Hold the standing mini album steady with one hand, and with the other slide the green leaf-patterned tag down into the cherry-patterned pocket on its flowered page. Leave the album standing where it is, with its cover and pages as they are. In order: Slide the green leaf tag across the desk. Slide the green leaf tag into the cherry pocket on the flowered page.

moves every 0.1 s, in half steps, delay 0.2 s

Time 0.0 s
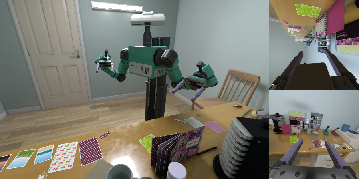C522 R451548439515525404402493483080e463582543 L552560375431533436570511430080e583577474

hold
R500496500 L500496500
R500486500e500486500 L500486500e500486500
R500472502e502470500 L500472502e498470502
R500458502e502460500 L500458502e500460502
R502450502e492456497 L502448502e505456497
R500446500e489456496 L502446500e507456495
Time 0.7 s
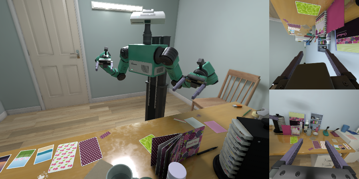C522 R451542439515525404402493483080e463577543 L552554375431533436570511430080e583571474

R500452500e494456499 L500454500e502458498
R500458500e502458500 L498458500e500458502
R500456502e500458500 L500456502e500458500
R500460502e502458500 L500458502e498460502
R500458500e502458500 L500458500e500460500
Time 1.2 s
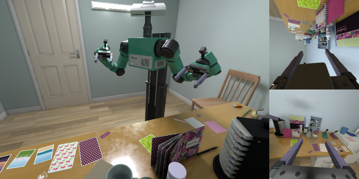C522 R451529439515525404402493483080e461566542 L552541375431533436570511430080e584560474

R502456500e500458500 L500456500e500458500
R502456500e500458500 L500458500e500458500
R500460502e502458500 L500458502e500458502
R500460502e504460501 L502460502e498458502
R500464502e508460503 L502464502e495460503
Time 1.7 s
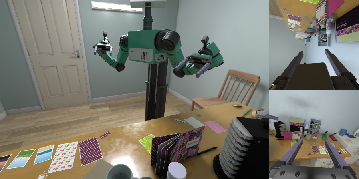C522 R451518439515526404402493483080e461554543 L552530375431533436570511430080e584548474

R500474500e513464506 L500474500e491466505
hold
hold
hold
hold
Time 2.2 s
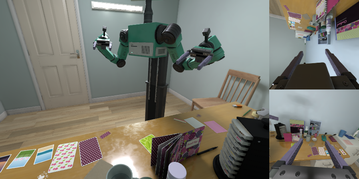C522 R451513439515525404402493483080e463547543 L552525375431533436570512430080e583542474

hold
L494506499497502493497
L485520495494506487490
L469538489490510476500
L456554484486514463485
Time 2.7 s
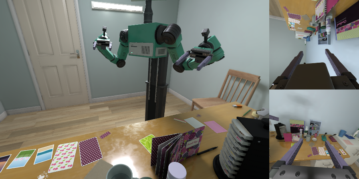C522 R451513439515525404402493483080e463548543 L551527375431535437569507428075e583542474

L447568481482518454500
L445576480480522450491
L444574482481528448500
L448570485481532448491
L454568486481534448500
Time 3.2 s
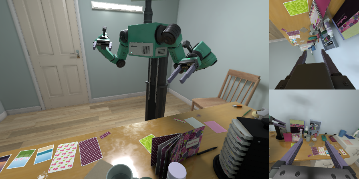C522 R450513439515525404402493483080e463548543 L537545369438552442550469419051e585543469

L458566487482534450492
L461560489482536452500
L467554492482538452493
L471550493482540454500
L474548496484542455493
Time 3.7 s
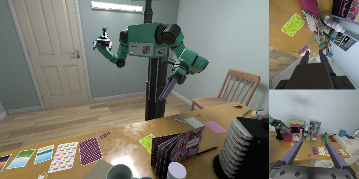C522 R451513439515526404402493483080e463548543 L526562366448569450501442418027e592541455

L476544496484542455500e513486437
L480540497483542456493
L484538499483542456500
L486536502486542455495
L489534502486540455500
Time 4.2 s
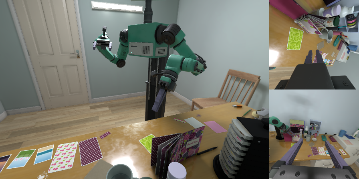C522 R450513439515526404402493483080e463547543 L519574364461581456447441438013e596537438

L491530503485542457500
L493528503487542457500e490478443
L493526503487542455493e483482444
L495526503487542455500e477484445
L499524504490540454500e474488451
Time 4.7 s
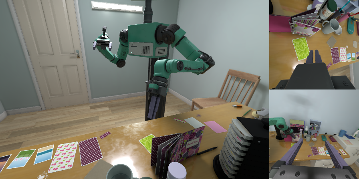C522 R450513439515526404402493483080e463547543 L517583364480588456410466473000e594530422

L503522507492540452500e468496460
L503520507492540452500e465504468
L503518507492538452500e462512475
L503518507494538452500e460508473
L503518509496536451500e457496464
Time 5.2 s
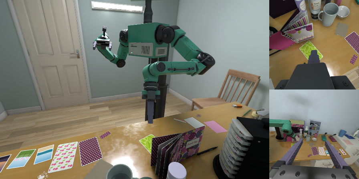C522 R450513439515526404402493483080e463547543 L517590365503588452401509511000e585530411

L507516509499536449500e452490461
L508516510501534447500e447492464
L510516510501532445500e443494468
L511514508503530446500e440494471
L511516508505528448500e441494478
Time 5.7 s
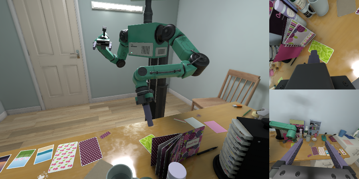C522 R450513439515526404402493483080e463547543 L519595366528579446425553540000e572529402

L514526498506524456500e454496486
L518536487505520468500e467498490
L524550476505514483500e481496493
L528558468507506495500e489492492
L525556472506502501500e491494494
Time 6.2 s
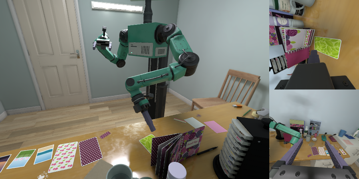C522 R450513439515526404402493483080e463547543 L523603364543569442457572555000e562527398

L518548477506502503500e490496496
L510532488e490498498
L505516497502500502500e494500499
L502506502e496500499
Le496500497
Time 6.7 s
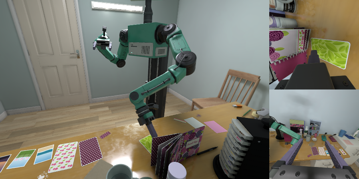C522 R450513439515526404402493483080e463547544 L527614358542572444458570558000e559526397

hold
hold
R502498502
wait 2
L502496502
hold
